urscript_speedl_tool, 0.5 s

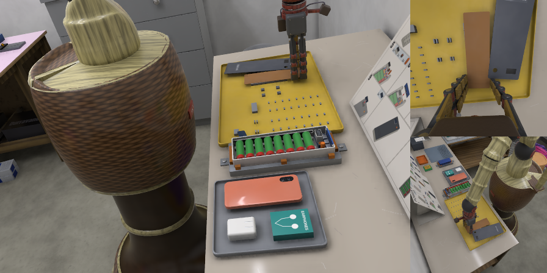R 180 523 1008, 1 100 3, 9 -3 100, 57. Camera 1314, -11 58 81, 98 19 0

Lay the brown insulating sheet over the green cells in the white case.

speedl(in_tool([0.006, -0.011, 0.000, -0.01, -0.01, 0.09]), a=5)
rq_move(153)
